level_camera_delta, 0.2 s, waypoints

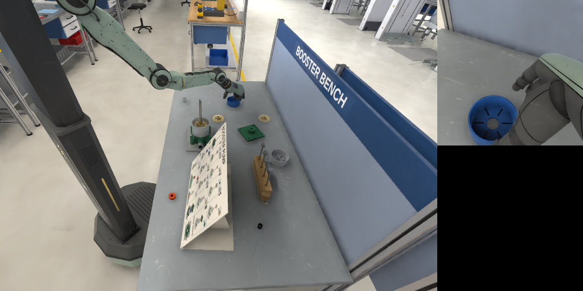R 137 734 1265, -3 91 42, 100 0 6, 74, tips 19 -7 149, 19 119 150, 8 53 89, -14 49 79. Base. Camera 808, 3 68 73, 100 -4 0

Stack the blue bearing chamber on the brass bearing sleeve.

R501517517500500500501t500501500i500500500m500500500r500500500 B500500500
